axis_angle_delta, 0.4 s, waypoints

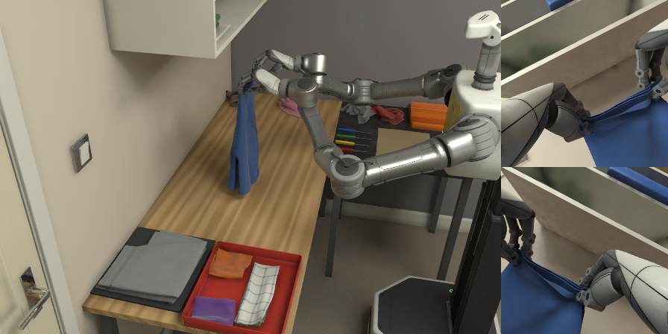R 829 -83 493, 77 19 -60, 61 0 79, 0, tips 17 39 135, 26 54 136, 7 56 137, -11 52 132. L 832 65 493, 77 -20 -61, -62 1 -79, 0, tips 17 -41 135, 26 -56 136, 9 -59 137, -11 -51 132. Base. Camera 425 1663 1195, 20 -83 -53, -97 -24 0

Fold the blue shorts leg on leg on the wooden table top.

right position: 0.3 0.1 3.9; rotation: 0.10 0.99 -0.13 2.1; thumb: 0.6 4.5 -2.5; index: -0.8 -2.7 -1.5; middle: -0.2 -1.7 -1.0; ring: 0.0 0.0 0.0
left position: 0.4 0.4 3.7; rotation: -0.12 0.96 0.27 2.0; thumb: 0.7 -4.5 -2.6; index: -0.8 2.8 -1.5; middle: -0.4 1.8 -1.0; ring: 0.0 -0.1 0.0
base: 0.0 0.0 0.0
